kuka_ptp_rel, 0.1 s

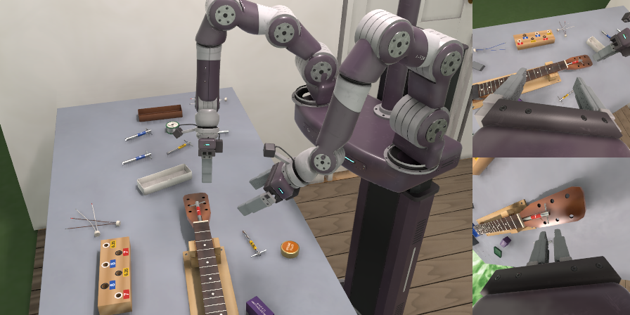R joints 24 43 15 118 92 23 94, 402 -243 149, 23 33 -92, -44 -81 -40, 16. L joints -5 0 53 111 125 40 17, 428 39 282, 51 -57 -64, -74 -67 0, 94. Torso joints 828. Camera 943 837 1039, -42 -71 -56, -85 52 -1

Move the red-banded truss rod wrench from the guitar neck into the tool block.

R: PTP_REL {A1 -1.38, A2 1.60, A3 1.21, A4 -2.27, A5 2.68, A6 0.00, A7 -1.41}
